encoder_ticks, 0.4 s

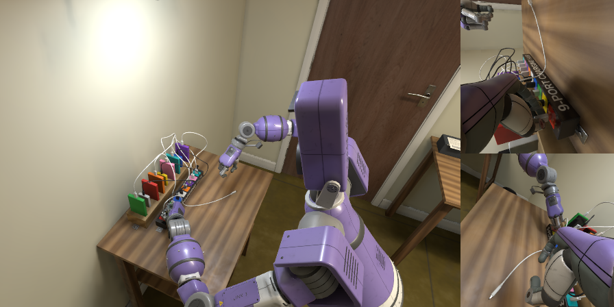R joints 78 73 -58 102 107 -59 -52, 463 -270 120, 1 3 -100, 35 94 3, 16, tips 17 25 107, 17 68 108, 7 44 74, -10 40 66. L joints 75 30 -66 87 48 -26 -61, 627 3 61, 81 -6 -58, 9 100 1, 2, tips 15 -39 124, 23 -56 125, 7 -55 124, -10 -43 56. Torso joints 401. Base. Camera 179 590 1049, 24 -71 -66, -92 -38 8
2937,2875,1390,3213,3270,1381,1453,16,17,25,107,17,68,108,7,44,74,-10,40,66,2907,2386,1296,3041,2592,1750,1359,2,15,-39,124,23,-56,125,7,-55,124,-10,-43,56,401,0,0,2048

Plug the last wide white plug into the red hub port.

2938,2872,1390,3211,3269,1379,1453,15,17,26,106,17,68,108,7,44,73,-10,40,66,2902,2386,1285,3023,2602,1770,1344,0,22,-80,99,19,-33,114,5,-34,112,-10,-42,56,401,0,0,2048
